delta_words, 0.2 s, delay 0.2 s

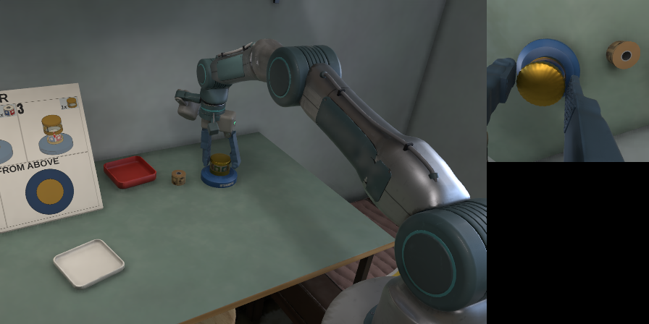R -22 663 1151, 1 100 0, -98 1 20, 66. Base. Camera 1553, 5 50 87, 99 -11 0

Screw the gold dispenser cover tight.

R right 9 near 28 ccw 56 tipleft 1 B500500500
